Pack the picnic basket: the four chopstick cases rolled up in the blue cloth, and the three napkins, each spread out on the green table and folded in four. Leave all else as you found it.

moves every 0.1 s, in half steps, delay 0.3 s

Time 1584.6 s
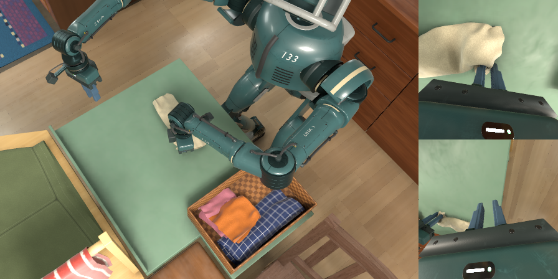C565 R421781417516597479423525559020e458729488 L491802384500600500521500402013e551733341

L500502497500500500497
hold
L501502498500500500505
L500502500500500500495
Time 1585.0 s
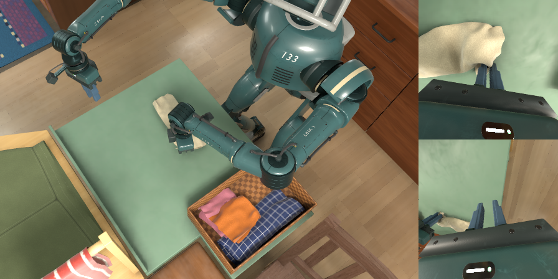C565 R421781417516597479423525559020e458729488 L491802384500600500521500402008e551733341

hold
L500500500
hold
hold
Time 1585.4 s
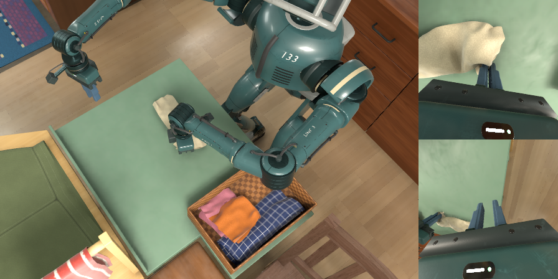C565 R421781417516597479423525559020e458729488 L491802383500600500521500402002e551733340

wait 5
L501496498
L501490498498498499500
L503482500498494499500
L504474501500490500500
L509466502500484500500
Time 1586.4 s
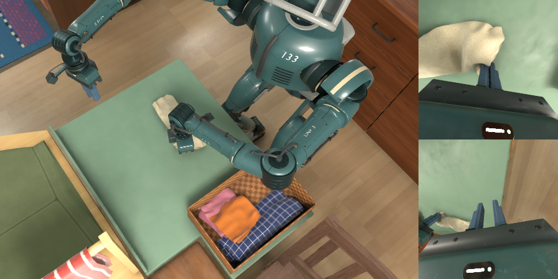C565 R421781417516597479423525559020e458729488 L491801383500600500521500402002e551733340

L513464502500478500500
L518466506500474500500e512472494
L521468508501472498500
L526470509501470498500
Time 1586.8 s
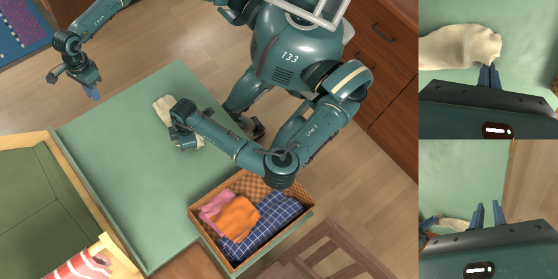C565 R421781417516597479423525559020e458729488 L493795383500600500531500405002e552730340

L527474510500468500500
L527476510498468499500
L529478511498468499500
L529480511500468500500
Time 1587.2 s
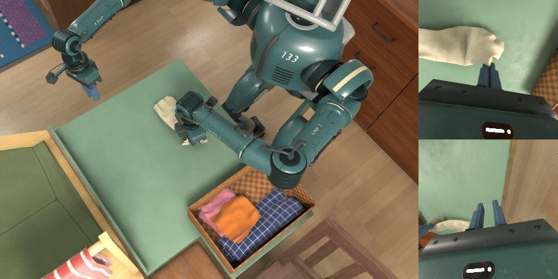C565 R421781417516597479423525559020e458729488 L497789385500600500548500412002e555725338

L529482511501468498500
L527484510501468498500e512480497
L527486510500468500500
L527488510500468500500
